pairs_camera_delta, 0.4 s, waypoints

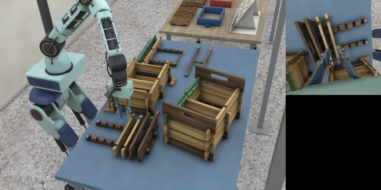R -85 92 1525, 7 80 60, -94 -16 32, 26. Base. Camera 1944, -7 -79 -61

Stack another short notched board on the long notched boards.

position x=+4 y=+69 z=+63 rotation rx=-0.3 ry=-0.6 rz=+0.1 | base forward=+0 left=+0 turn_left=+0.0
